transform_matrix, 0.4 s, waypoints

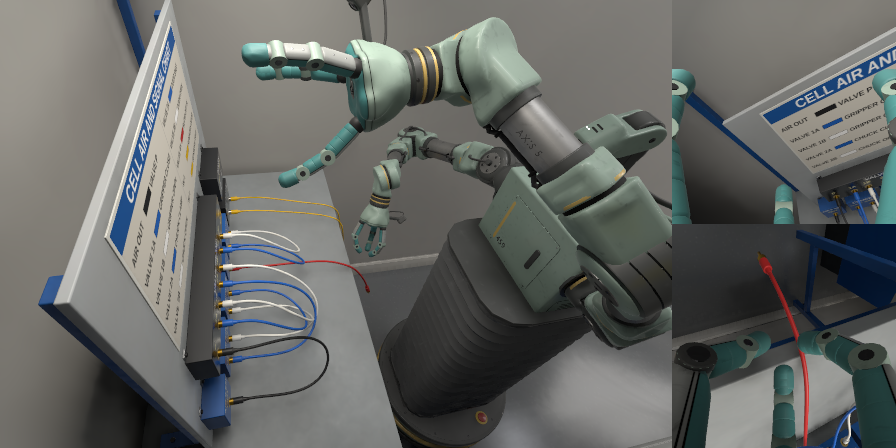R 373 -229 883, 24 42 -87, 49 73 49, 27, tips 0 -21 147, 18 11 147, -18 10 147. L 655 40 1535, 98 0 -17, 0 -100 0, 142, tips 0 82 147, 71 -41 147, -71 -41 147. Base. Camera 675 392 1732, -20 -64 -74, -97 21 8
right matrix: -0.840 0.487 0.242 0.373 0.542 0.726 0.423 -0.229 0.031 0.486 -0.873 0.883; gripper: 0.027; thumb: 0.000 -0.021 0.147; index: 0.018 0.011 0.147; middle: -0.018 0.010 0.147
left matrix: 0.174 0.000 0.985 0.655 -0.004 -1.000 0.001 0.040 0.985 -0.004 -0.174 1.535; gripper: 0.142; thumb: 0.000 0.082 0.147; index: 0.071 -0.041 0.147; middle: -0.071 -0.041 0.147
base: 0.000 0.000 0.000

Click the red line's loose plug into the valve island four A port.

right matrix: -0.684 0.657 0.317 0.357 0.700 0.469 0.538 -0.207 0.205 0.590 -0.781 0.800; index: 0.019 0.011 0.147; middle: -0.019 0.010 0.147
left matrix: 0.173 0.000 0.985 0.655 -0.004 -1.000 0.001 0.040 0.985 -0.004 -0.173 1.535
